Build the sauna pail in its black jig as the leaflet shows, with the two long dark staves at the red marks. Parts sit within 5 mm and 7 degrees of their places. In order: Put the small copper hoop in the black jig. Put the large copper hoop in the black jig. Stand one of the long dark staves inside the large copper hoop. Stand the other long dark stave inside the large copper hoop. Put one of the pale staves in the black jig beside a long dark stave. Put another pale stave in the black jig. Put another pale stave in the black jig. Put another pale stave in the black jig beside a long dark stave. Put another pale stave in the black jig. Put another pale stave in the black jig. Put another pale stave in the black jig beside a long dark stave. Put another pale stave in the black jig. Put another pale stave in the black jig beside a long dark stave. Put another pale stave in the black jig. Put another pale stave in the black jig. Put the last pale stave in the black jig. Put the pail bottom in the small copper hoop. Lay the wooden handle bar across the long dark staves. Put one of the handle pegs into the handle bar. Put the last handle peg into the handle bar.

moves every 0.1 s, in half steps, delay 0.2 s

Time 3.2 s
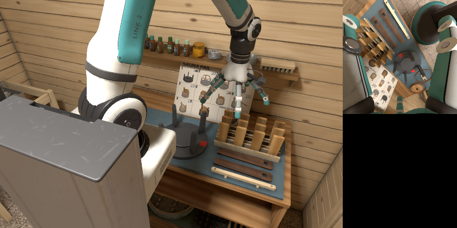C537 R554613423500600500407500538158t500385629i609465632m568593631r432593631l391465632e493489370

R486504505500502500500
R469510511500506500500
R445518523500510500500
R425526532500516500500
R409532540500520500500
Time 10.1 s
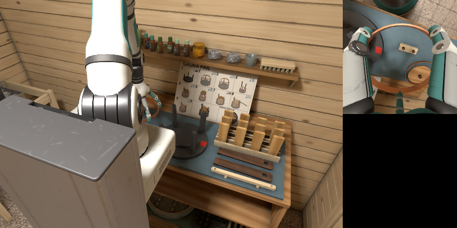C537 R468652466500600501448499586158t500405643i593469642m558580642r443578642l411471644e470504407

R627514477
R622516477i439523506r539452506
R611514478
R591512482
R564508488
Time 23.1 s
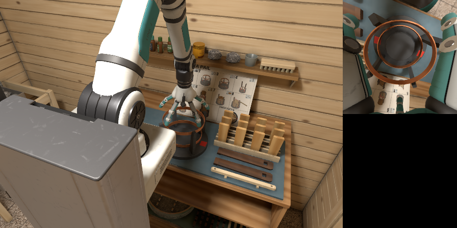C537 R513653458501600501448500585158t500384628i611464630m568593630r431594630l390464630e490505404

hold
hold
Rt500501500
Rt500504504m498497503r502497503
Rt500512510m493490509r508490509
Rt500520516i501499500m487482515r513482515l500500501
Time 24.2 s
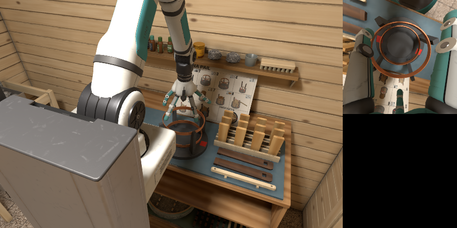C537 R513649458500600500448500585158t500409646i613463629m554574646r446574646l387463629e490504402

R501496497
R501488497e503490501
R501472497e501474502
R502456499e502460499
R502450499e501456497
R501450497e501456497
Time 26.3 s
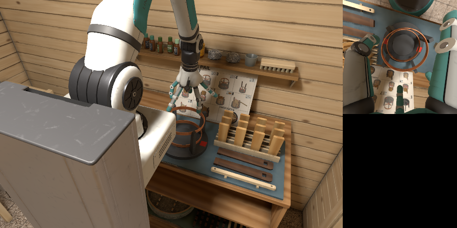C537 R518636452500600501456499590139t500422647i613463629m545563647r455563647l388463630e493489400

R552510445500522500500t500506500m493491500r506491500
R552510445499524498500t500507500m493491500r506491500
R550510445499524498500t500508500m493491500r507491500
R550510445500522500500t500508500m493490500r507491500
R551510446500522500500t500508500m493490500r507491500
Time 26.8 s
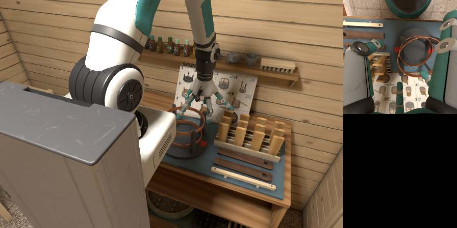C537 R532639439500600501475499597111t500432647i613463629m536549647r464550647l388463630e501489395

R551510446499524498500t500508500m493490500r507491500
R552512448499524498500t500508500m493490500r507490500
R553516450500522500500t500509500m493490500r507490500
R552524452500522500500t500510500m497496500r505494500
R552530455500522500500t500511500m497496500r504495500
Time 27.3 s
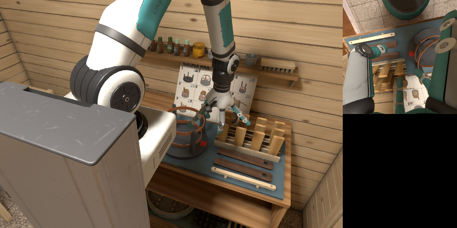C537 R547642423500600501499499600076t500446647i613463629m524534647r475535647l388463630e512491389

R550534459499522498500t500511500m498497500r503496500
R549540465499522498500t500511500
R546548469500520500500t500506500
R547552473500520500500t500502499r501499499
R543556478499518498500t500503500r500500499
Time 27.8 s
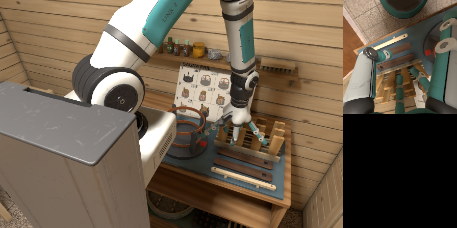C537 R561652413499600500520500598055t500463647i613463629m520528647r480528647l388463630e525500387

R541558482499518498500
R535560488499514498500t500502500
R529560493500512500500
R519556497502508499500
R515552497501506497500
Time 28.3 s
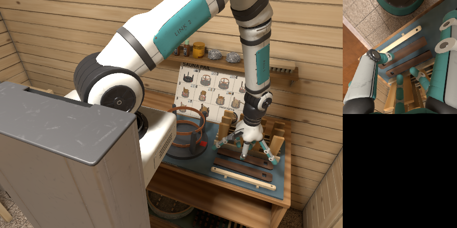C537 R571667408499600500534501594052t500466647i613463629m520527647r480527646l388463630e534512387

R509546499
R504538502500502500500
R501528502
R498518501
R498508501
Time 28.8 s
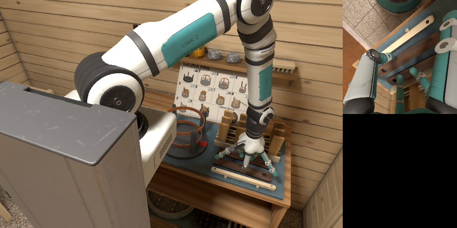C537 R575682408499600500539501592052t500466647i613463629m520527647r480527646l388463630e541526389

hold
hold
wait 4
R496498498
hold
hold
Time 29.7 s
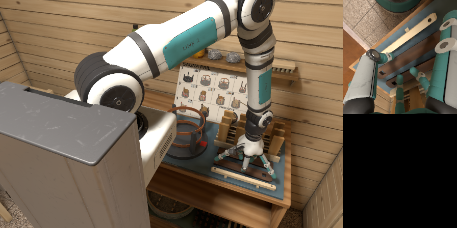C537 R575684408499600500539500592052t500466647i613463629m520527647r480527646l388463630e541527389

hold
R499510503
R500524507
R500532510501500497500
R502530511
R501528509
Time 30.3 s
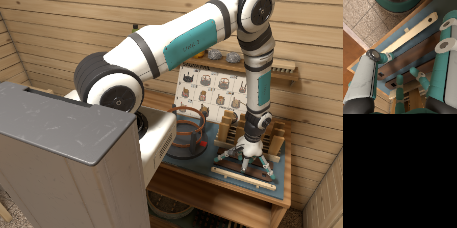C537 R575687409499600500539500592052t500466647i613463629m520527647r480527646l388463630e542531391

R500526507
R500522507
R502518506
R499510503
hold
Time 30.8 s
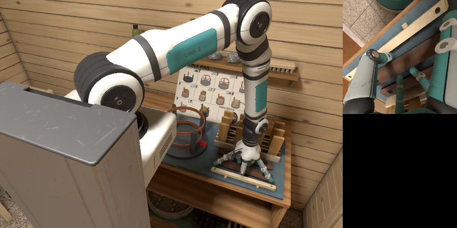C537 R576695412500600500539500592052t500466647i613463629m520527647r480527646l388463630e543537393

hold
R499498498
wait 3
Rt500504500m497497500r502498501
Rt500505500m497496500r502497501
Rt500505500m497496500r503496500
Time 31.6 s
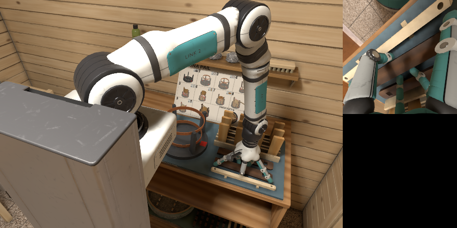C537 R576696412500600500539500592052t500466647i613463629m520527647r480527646l388463630e543539393

Rt500505500m497495500r503495500
Rt500502499m499498499r501498499
Rt500508496i497501502m496494497r504494497l501501501
Rt500514493i494502505m493490494r507490494l504501504
Rt500517492i494502505m492488494r508488494l507502506
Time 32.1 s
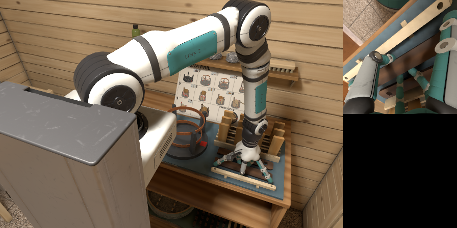C537 R576696412500600500539500592043t500470647i612463630m517523647r483524647l388464630e543539393

Ri494502505l507502506
Ri494502505m495488495r504489496l507502505
Ri494502504m496488495l506502504
Ri494502504l504502503
Ri494502504l506502504
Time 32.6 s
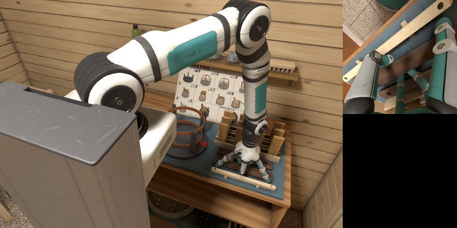C537 R576696412500600500539500592038t500472646i604466637m514522646r486523646l397466638e543539393

R498488497i494502504m497488495r503488496l506502504
R497472495i493502504l505501503
R493448490i493502504r502488495l503501502
R486424483501498497500
R475402478501496494500i496502502m497487495
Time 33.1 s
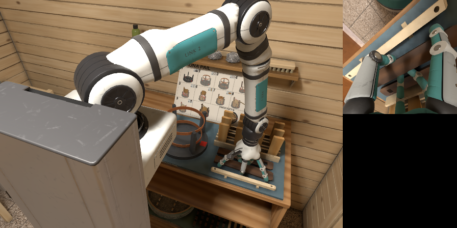C537 R576690411500600500539500592038t500472646i593469643m514522646r486523646l404468642e542533392

R466386475499494491500
R455382477499494488500
R446384484499494488500m498487495r501487495l500501500
R438404494499494488500
R436430505499494488500
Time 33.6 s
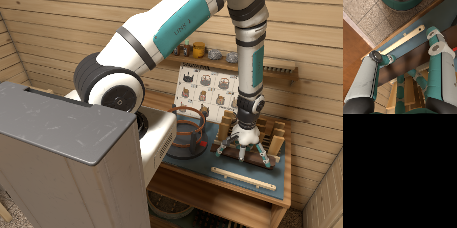C537 R566661406510600501534496594038t500472646i590470645m514522646r485523646l404468642e528503386

R437448514499494491500m499486495r501487495l502501501
R439460517499494491500
R442474518499494491500
R443486519500496493500t500516492m499486495r500487495l503502501
R444488521500498493500
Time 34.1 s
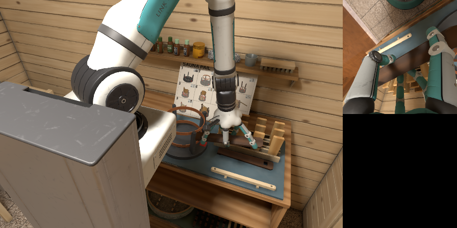C537 R551648409519598501528494596038t500472646i590470645m515522646r485523646l405468642e514491386

R444488524502496492500m500486495l503502502
R432490532502494492500l505503503
R418492536500494490500
R408492543501494487500r499487495l504502502
R400490548501494487500
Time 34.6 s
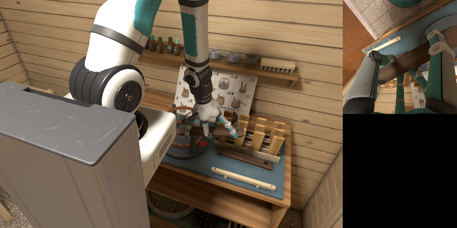C537 R532644418528596502523492597039t500472646i590470644m515522646r485523646l407469643e499486393

R392488551501492487500
R389490551500492486500
R391492550500490483500
R397500548501488477500m501486495r498486495l503503502
R401506543501484473500
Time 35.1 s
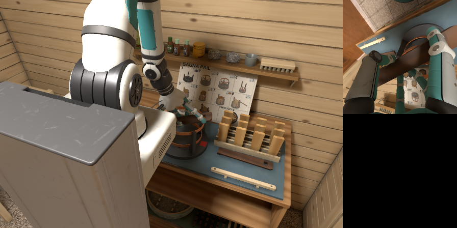C537 R507642431540592504515489598039t500472646i590470644m515522646r485523646l408468643e480486401

R410520535501478463500
R421532527500474454500
R438542515501472448500
R456546506503470447500
R468548500501470448500m502486495r497487496
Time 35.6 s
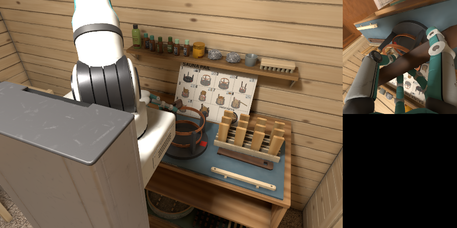C537 R483647442567573514492488599039t500471646i590469644m515521646r485522646l408468644e450499414

R474548498501472448500
R479540497501476456500
R485528496500482468500
R492516496500490483500
hold
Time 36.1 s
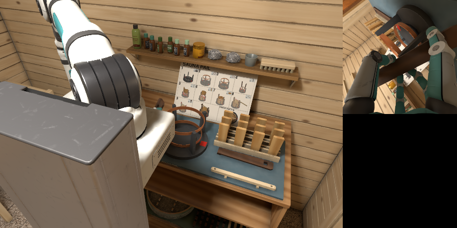C537 R475659443587534535463499593039t500471646i590469644m515521645r485522646l408468644e421535421

hold
R503498498500500500500t500517492m502486496r496486496
hold
hold
hold
hold
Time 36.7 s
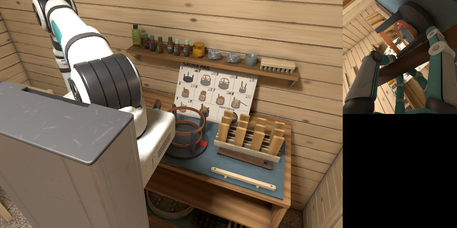C537 R475659443588532536462500592039t500471646i590469644m516521646r484522646l408468644e419538421

hold
R503500498
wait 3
R510510500
R519524504501500497500
R522532507m503486495r495486496
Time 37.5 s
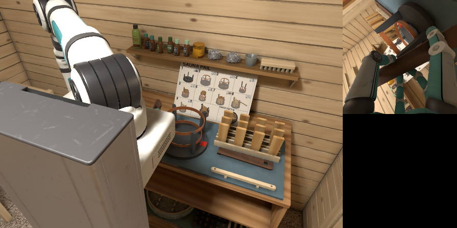C537 R475660443588532536462500592039t500471646i590469644m516521646r484522646l408468644e420538421

R520534508501498497500
R517528503
R510520500
R504508499
hold
